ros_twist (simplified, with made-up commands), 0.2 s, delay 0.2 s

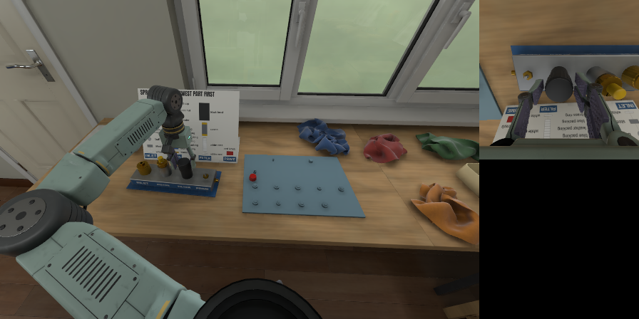R 665 322 836, 0 0 -100, -10 100 0, 55. Base. Camera 236 18 1320, 70 16 -69, 22 -98 0

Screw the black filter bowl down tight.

twist: {linear: {x: -0.002, y: -0.001, z: 0.000}, angular: {x: 0.00, y: 0.00, z: 2.03}}
gripper: {position: 0.055}
cmd_vel: {linear: {x: 0.000, y: 0.000}, angular: {z: 0.00}}
